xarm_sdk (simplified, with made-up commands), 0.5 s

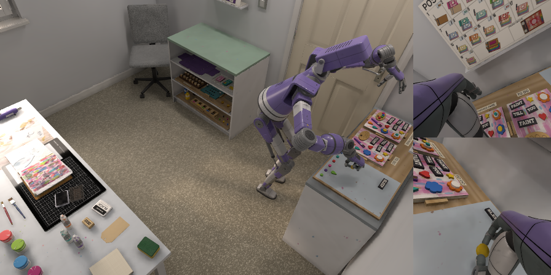R 474 -240 69, 0 0 -100, 96 28 0, 10, tips 18 29 106, 18 64 108, 6 45 65, -10 42 58. L 476 162 399, 0 0 -100, -100 0 0, 96, tips 15 12 123, 21 -106 124, 4 -106 125, -13 -107 122. Base. Camera 321 -1618 1440, -37 59 -72, 84 54 1
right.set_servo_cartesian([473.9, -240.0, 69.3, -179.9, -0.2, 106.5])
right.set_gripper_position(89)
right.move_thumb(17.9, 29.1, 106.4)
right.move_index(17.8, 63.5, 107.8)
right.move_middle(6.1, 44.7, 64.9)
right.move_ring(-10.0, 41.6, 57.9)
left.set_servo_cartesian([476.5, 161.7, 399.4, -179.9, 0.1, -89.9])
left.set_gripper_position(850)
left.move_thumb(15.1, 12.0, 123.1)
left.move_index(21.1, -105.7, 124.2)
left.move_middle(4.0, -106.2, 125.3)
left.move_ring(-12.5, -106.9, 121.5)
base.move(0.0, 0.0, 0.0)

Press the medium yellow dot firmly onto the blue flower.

right.set_servo_cartesian([503.3, -119.2, 69.1, -179.9, -0.3, 111.1])
right.set_gripper_position(0)
right.move_thumb(18.3, 32.5, 105.3)
right.move_index(18.6, 58.6, 105.7)
right.move_middle(6.1, 44.8, 64.8)
right.move_ring(-9.9, 41.3, 57.8)
left.set_servo_cartesian([476.6, 161.9, 398.8, -180.0, 0.1, -89.9])
base.move(0.1, 0.1, 0.0)
